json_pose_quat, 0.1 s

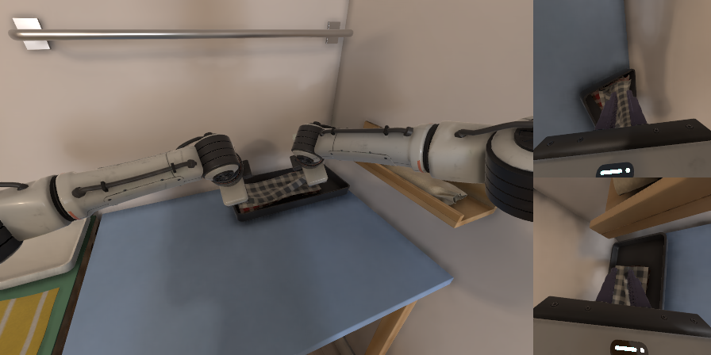R 771 -125 70, 73 -16 -66, -68 -27 -68, 26. L 682 74 71, 71 -3 -70, 68 28 68, 22. Base. Head 0 32. Camera 160 0 427, 85 0 -53, 0 -100 0
{"right": {"position": [0.771, -0.125, 0.070], "rotation": [0.185, -0.707, 0.575, -0.368], "gripper": 0.026}, "left": {"position": [0.682, 0.074, 0.071], "rotation": [0.317, 0.558, 0.734, 0.222], "gripper": 0.022}, "base": [0.000, 0.000, 0.000], "head": [0.002, 0.561]}

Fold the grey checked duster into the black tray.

{"right": {"position": [0.767, -0.126, 0.072]}, "left": {"position": [0.678, 0.073, 0.074]}}
